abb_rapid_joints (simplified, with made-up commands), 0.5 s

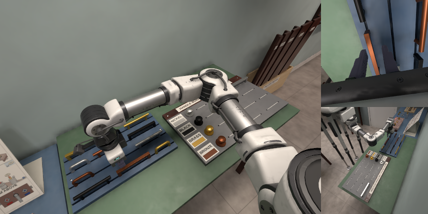R joints 26 90 -85 114 -88 95 -3, 625 231 96, 0 0 -100, 100 1 0, 30. Torso joints 628. Base. Camera 310 203 613, 63 -32 -71, -53 -85 -8
MoveAbsJ [26.0,89.9,-85.2,114.2,-88.1,94.6,-2.6], v10, fine, tool0;
g_MoveTo 30.3;
Set_torso [627.6];
Set_base [0.0,0.0,0.0];

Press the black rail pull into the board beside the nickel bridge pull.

MoveAbsJ [8.6,90.5,-86.8,102.4,-88.9,92.9,2.9], v300, fine, tool0;
Set_base [0.0,-0.1,0.0];
